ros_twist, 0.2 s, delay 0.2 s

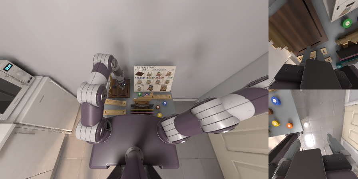R 174 -529 239, 0 0 -100, 0 -100 0, 94. L 479 122 150, 1 1 -100, -65 -76 -1, 22. Base. Head 0 60. Camera 9 -2 922, 50 0 -87, 0 -100 0

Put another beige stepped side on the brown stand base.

right_twist: {linear: {x: 0.000, y: 0.000, z: 0.000}, angular: {x: 0.00, y: 0.00, z: 0.00}}
right_gripper: {position: 0.094}
left_twist: {linear: {x: -0.070, y: -0.147, z: -0.008}, angular: {x: -0.02, y: 0.00, z: -0.70}}
left_gripper: {position: 0.022}
cmd_vel: {linear: {x: 0.000, y: 0.000}, angular: {z: 0.00}}
head: {pan: 0.00, tilt: 0.00}
